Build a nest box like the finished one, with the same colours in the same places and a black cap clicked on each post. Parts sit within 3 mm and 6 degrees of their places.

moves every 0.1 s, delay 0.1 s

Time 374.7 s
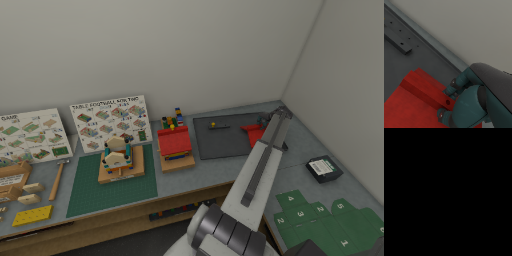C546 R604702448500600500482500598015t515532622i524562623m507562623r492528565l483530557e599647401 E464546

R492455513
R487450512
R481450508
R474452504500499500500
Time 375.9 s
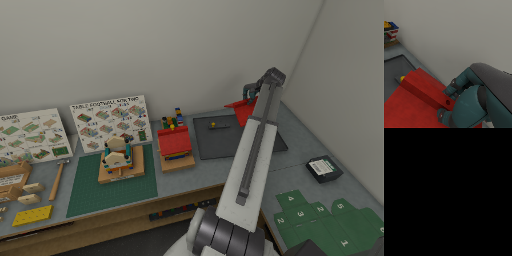C546 R569651446501600500463501593015t515532622i524562623m506562623r492529565l483531556e572604399 E464546

R453483479498490499500
R452485478498490499500
R452487477498490500500
R452489477498490500500
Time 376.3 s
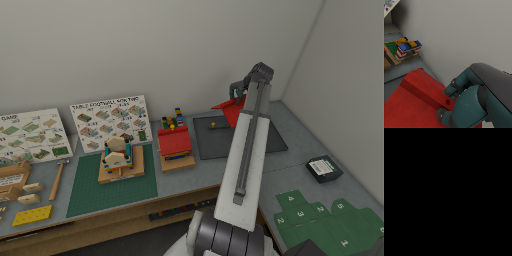C546 R549643436503600498450503586015t515532622i524562623m506562623r492529565l483531556e557597391 E464546

R451490477498490500500
R451492477498490500500
R451493477498490500500
R451495477498490500500
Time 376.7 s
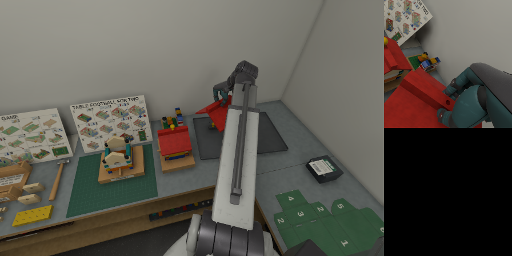C546 R528639425504600496437505578015t515532622i524561623m506562623r492529565l483531556e541593384 E464546

R451496477498489500500
R451497477499489500500
R450498477499490501500
R450499477498490501500
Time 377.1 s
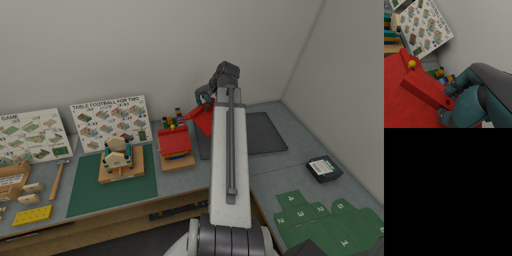C546 R507637414506600496426508567015t515532622i524562623m506562623r492529565l483531556e525591377 E464546

R450501478498490501500
R450502478499489501500
R450502478499489502500
R450503479499489502500
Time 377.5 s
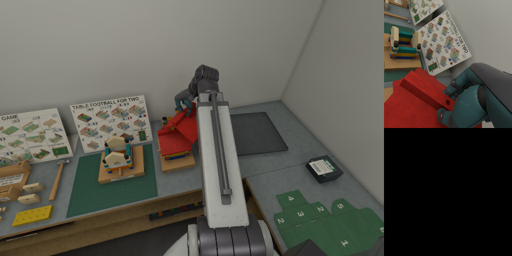C546 R486637403507600495416508554015t515532622i524561623m506562623r492529565l483531556e509592370 E464546

R450504480499489502500
R450506481499489502500
R449507482500489502500
R449508483500489502500
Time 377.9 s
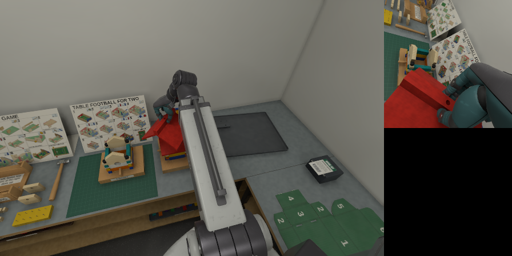C546 R464639394506600495408507539015t514532622i524561623m506562623r492529565l483531556e494594366 E464546

R449510484500488503500
R449511486500487503500
R449512488500487503500
R449514490501487503500
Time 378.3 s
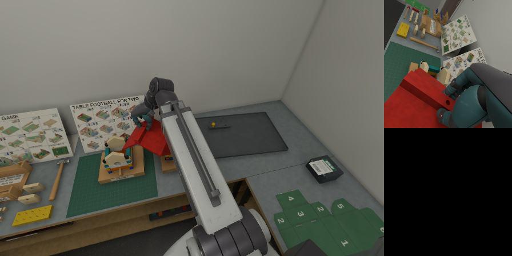C546 R442643386504600496403505522015t514532622i524561623m506562623r492529565l483531556e478597363 E464546

R449517493501487503500t504517494r500500498
R449519496500486503500
R450522501500485503500
R452524507501485503500
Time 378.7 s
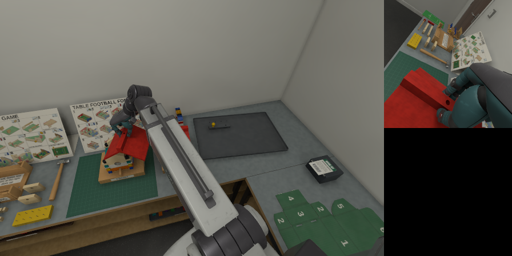C546 R420650382502600498400502502015t515532622i524562623m506562622r492529564l483531556e460603366 E464546

R457528515501485502500
R464530520500486501500
R475529522500491501500
R485526520500496501500
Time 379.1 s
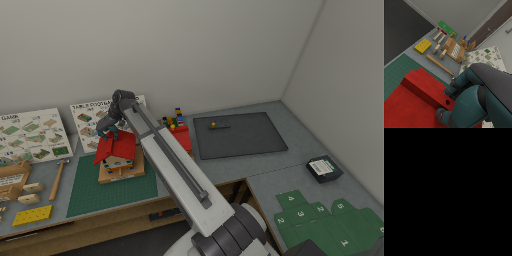C546 R401662387500600499402500479015t516532622i524562623m506562622r492529564l483531556e442613377 E464546

R493519513
R498513507t502518493m500493497
hold
R500501502
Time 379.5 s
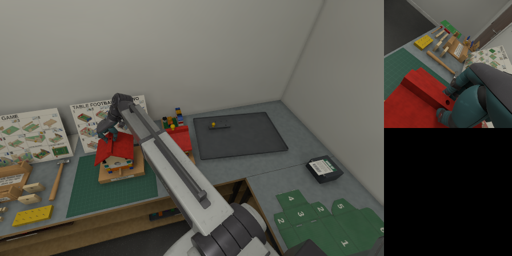C546 R396671392500600499403499476015t516532622i524562623m506562622r492529564l483531556e437621383 E464546

hold
hold
hold
hold
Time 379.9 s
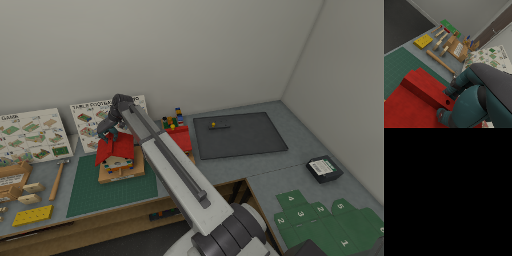C546 R396671392500600499403499476015t515532622i524562623m507562622r492529564l483531556e437621383 E464546

R502499501
hold
hold
R501500501
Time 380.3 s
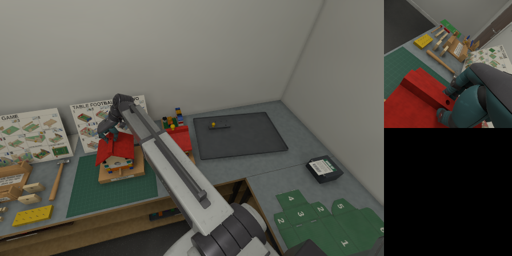C546 R397671392500600499403499476015t515532622i524562623m507562622r492529564l483531556e438621383 E464546

hold
hold
R500502500
R500505500501500499500
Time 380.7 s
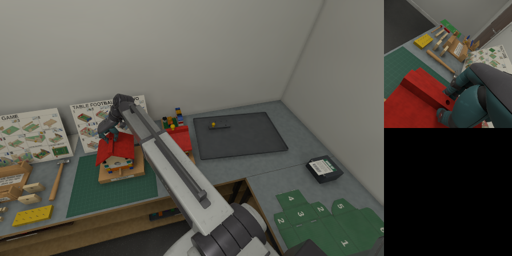C546 R397672393500600499403499476015t515532622i524562623m507562622r492529564l483531556e438621384 E464546

R500506500
R500504500
R500503501
R501502501
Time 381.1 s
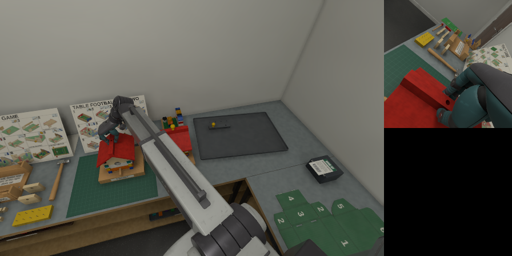C546 R397674392501600500403500476015t515532622i524562623m507562622r492529564l483531556e437623383 E464546

R501502501
R500502501t501514496i499494499m499495498r500500499
Rt500505499i500498500m500498500
Rt500499500i500501500m500501500r499500500
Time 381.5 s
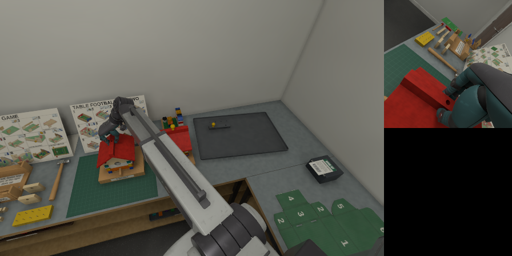C546 R397675392500600500403500476015t515532622i524562623m507562622r492529564l483531556e437624383 E464546

Rr499500500
Rt500499499i500501500r500500499
Rt500499500i500501500m500501500r500500499
Rt500497500i500503500m500503500
Rt500494500i500507500m500507500r500500503l500499504
Rt500496500l500500505
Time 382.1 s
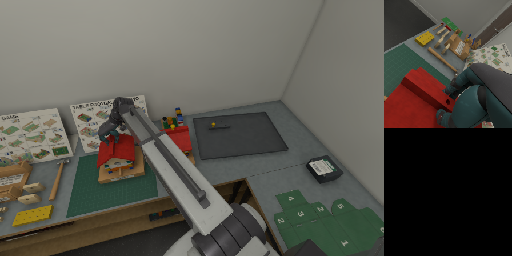C546 R397675392500600500403500476021t515529622i524564623m507565623r492529564l483531556e437624383 E464546

Ri500504500m500503500r500502509l500500506
Rl500501509
Rr500501504l500501508
Rr499501505l500501507
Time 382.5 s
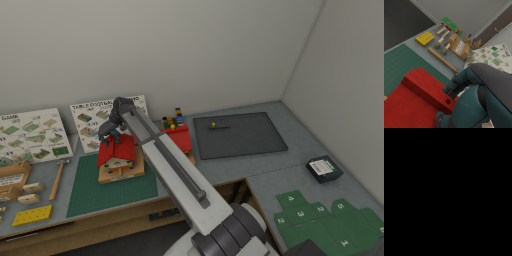C546 R397675392500600500403500476030t515525622i524570623m507570623r492530572l482531563e437624383 E464546

hold
hold
R501494501t500498500i500502500m500502500
R501487501l500501501
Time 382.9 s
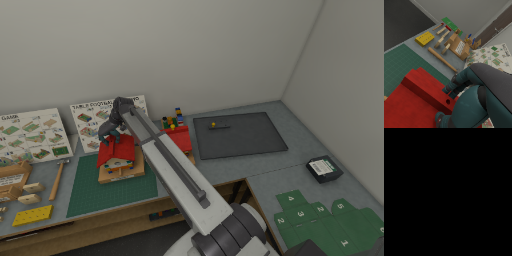C546 R397675392500600500403500476030t515525622i524570623m507570623r491531577l482532570e437624383 E464546

R502479501
R505474503499501500500
R514476508500505500500
R524483514501510500500
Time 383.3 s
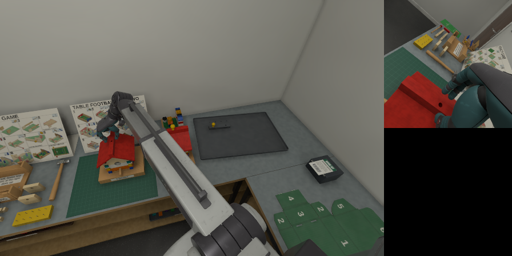C546 R398667393500600499403500476034t515523622i524572623m507572623r491531578l481532570e438617383 E464546

R534491519501513500500
R542498523501514500500
R546504525502514500500
R546507525502514500500
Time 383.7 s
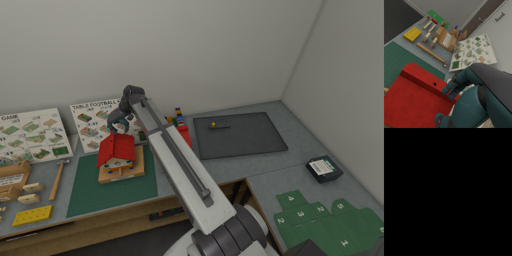C546 R412662401500600501400500494034t515523622i524572623m507572623r491531578l481532570e452613384 E464546

R545509525502513499500
R544510525502513499500
R545510525501513499500
R545511525501512499500
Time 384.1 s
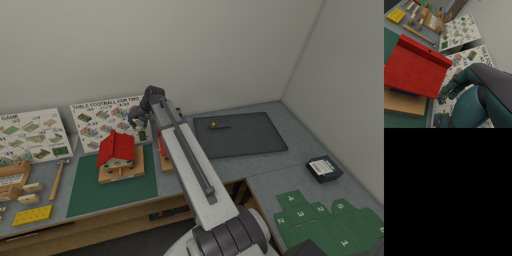C546 R432666412501600503401500515034t515523622i524572623m507572623r491531578l481532570e469616387 E464546

R544512525502512499500
R544513525502512499500
R544513525502512499500
R544513525501512498500
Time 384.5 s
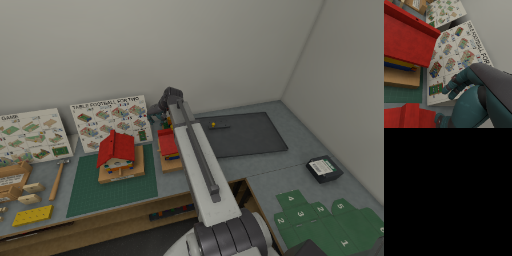C546 R452671423502600505406500533034t515523622i524572623m507572623r491531578l481532570e485621390 E464546

R543514525501512498500
R543514525502511499500
R543514524502511499500
R543515524502512498500
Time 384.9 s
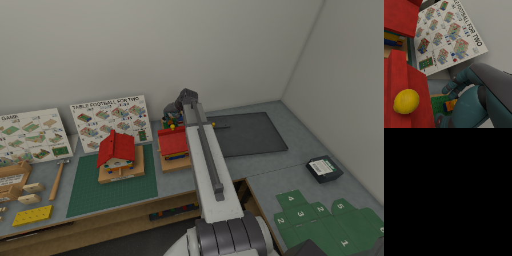C546 R471677434504600506413500550034t515523622i524572623m507572623r491531578l481532570e499625395 E464546

R543515524501512498500
R543515524501512499500
R543516525502512499500
R542516525502512498500
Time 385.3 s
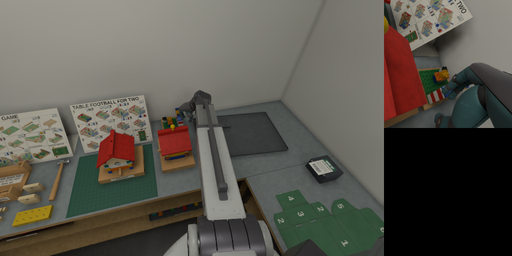C546 R491684444506600507424500565034t515523622i524572623m507572623r491531578l481532570e512631401 E464546

R541517524501512498500
R542518524501513498500
R541519524502513498500
R540521523502513498500
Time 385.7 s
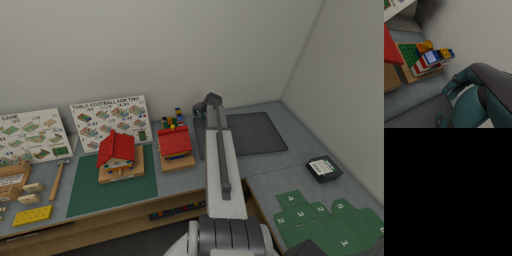C546 R510691455509599507437500578034t515523622i524572623m507572623r491531578l481532570e524637407 E464546

R538523522501514498500
R535525520501513498500
R526526516501511498500
R517524511501508499500
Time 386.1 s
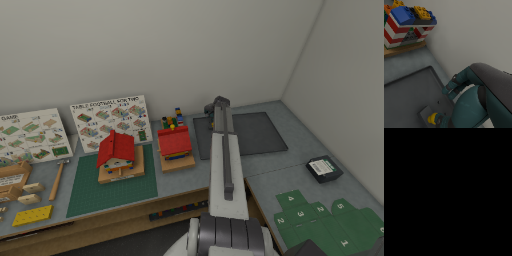C546 R527701464513599506454500589034t515523622i524572623m507572623r491531578l481532570e534646414 E464546

R508519505500504499500
R502512502
R499506501
hold
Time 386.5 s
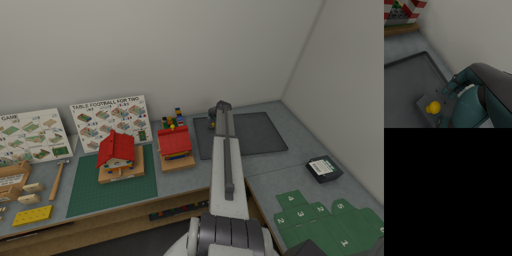C546 R532710467514599506461500592034t515523622i524572623m507572623r491531578l481532570e536654416 E464546

hold
hold
hold
R498500500
hold
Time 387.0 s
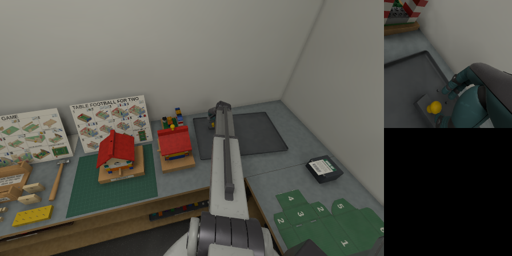C546 R532710467514599506461500592034t515523622i524572623m507572623r491531578l481532570e536654416 E464546

hold
hold
R501506501500501500500
R502513502
R501517502
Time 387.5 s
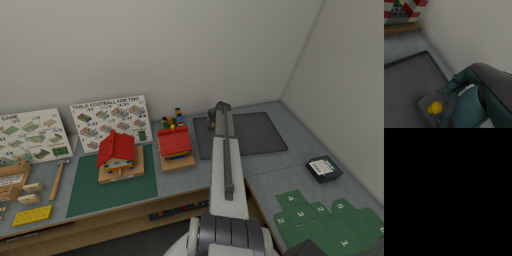C546 R532711467514599506462500592034t515523622i524572623m507572623r491531578l481532570e536655416 E464546

R500519501t500502500i500496500m500498500
R499517500t500506500i500493500m500495500
R499513500i500493500
R499507500t500505500i500493499m500495500
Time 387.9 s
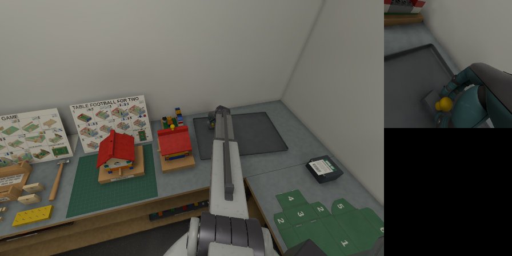C546 R533719468514599506462500592030t515525622i524569623m507570623r491531578l481532570e536662417 E464546

Rt500504500i500493499m500495500
Rt500504500i500499500m500495500
Rt500504500m500495500
Rt500505500m500495500
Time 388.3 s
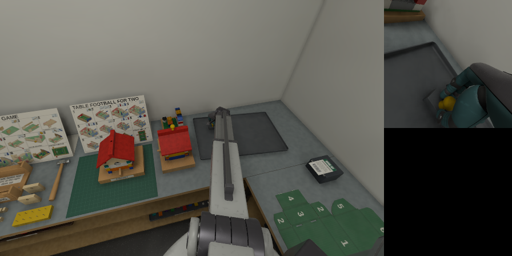C546 R533721468514599506462500592017t515531622i524562623m507563623r491531578l481532570e536663417 E464546

Rt500505500m500495500
Rt500504500m500496500
Rt500502499i500497499m500499499
R499499501t500506497i499495499m499497498r500499497l501500498
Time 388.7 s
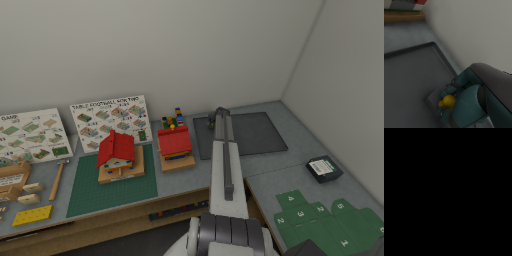C546 R533721468514599506462500592012t515534623i524564623m507559623r491531578l481532570e536663417 E464546

R499497501r501499496l502499496
R499494500
R500492500t501504499i500499500r500499496l502499496
R500490500r500499496
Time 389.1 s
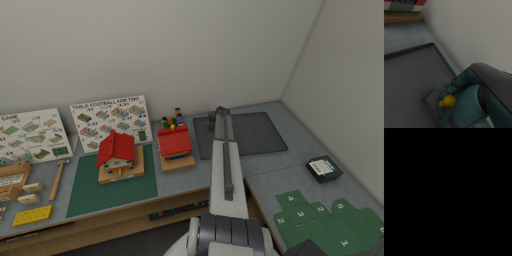C546 R533719468514599506462500592009t515535621i523561622m506559622r492530575l482531567e536662417 E464546

R499490501t500503499
R499494501i500498500m500498500r500500497
hold
hold
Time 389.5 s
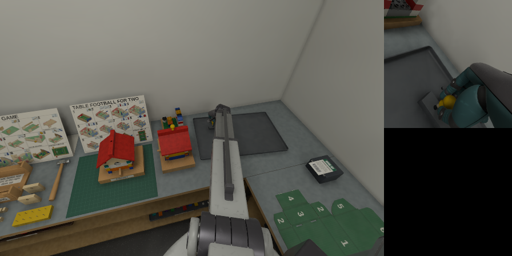C546 R533716468514599506462500592010t515535622i524561623m506558622r492529572l483531564e536659417 E464546

hold
R499494500
R497487499
R490478495500499500500
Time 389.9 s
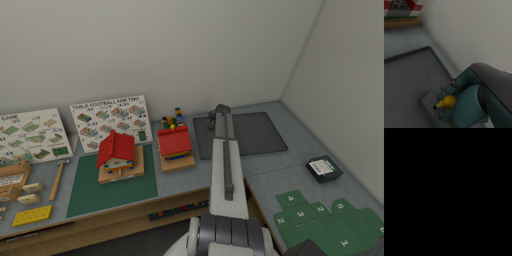C546 R533715468514599506462500592010t515535622i524561623m506558623r492530571l483531564e536658417 E464546

R481471490500497500500
R472469485500496500500
R464470481499495500500
R460473479499494500500t500505499
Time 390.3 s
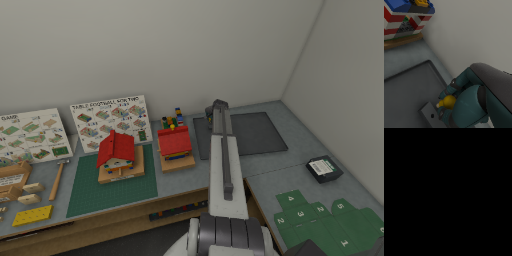C546 R525703463514599506459500591010t515535622i524561623m506558623r492530571l483531564e530648412 E464546

R458476478499494500500t500506499i499497500m500497499r500500497l501500499
R458479478499494501500
R457480478499494501500t500506498r500500497
R456481477499494501500r499500497l500500499
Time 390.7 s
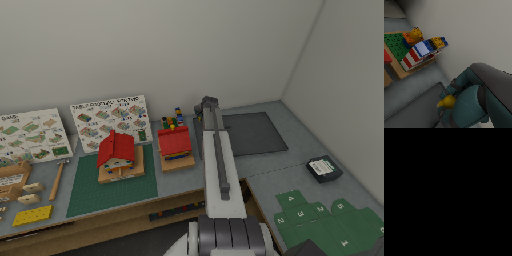C546 R507692453514599507451501587009t515535622i524560622m506558623r492530570l483531562e517638403 E464546

R456482477499494500500
R456483477500495500500
R456484477499495501500
R456484477499494501500
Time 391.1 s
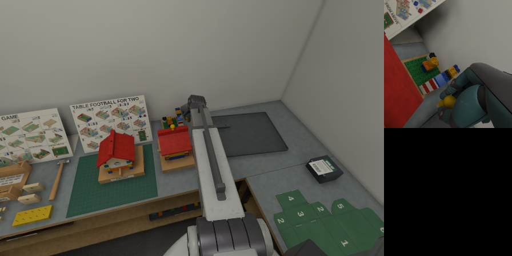C546 R488684443513599507443502582009t515535622i523560622m506558623r492529568l482531561e503631394 E464546

R456484477499494501500
R455485476499495501500
R455485476499495501500
R456486476499494500500
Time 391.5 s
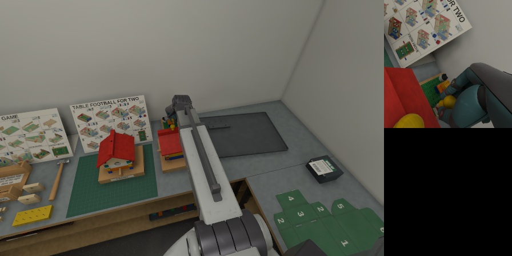C546 R468676432512599507437502577009t515535622i523560622m506558623r492529568l482531561e489625385 E464546

R456486477499494500500
R455486477499494501500
R456487476499495501500
R456487476500495501500
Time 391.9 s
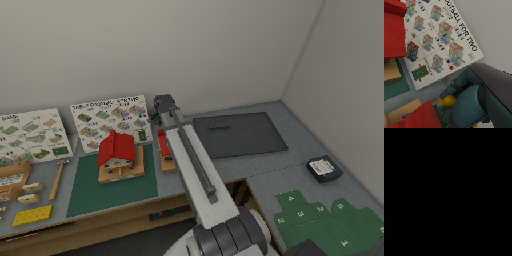C546 R448670421512599508430503572009t515535622i523560622m506558623r492529568l482531561e474619377 E464546

R455488476500494501500
R455488476499494501500
R455489476499494501500
R455490476499493501500
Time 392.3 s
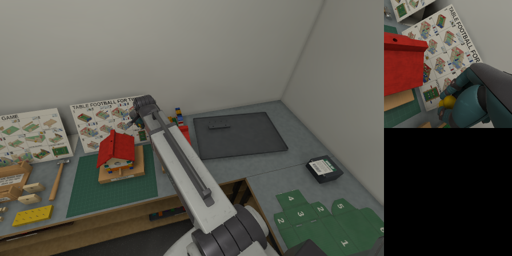C546 R429664410510599508425502566009t515535622i523560622m506558623r492529568l482531561e460615369 E464546

R455491476499493501500
R456494476499493501500
R458498477499493501500
R465505482499494501500
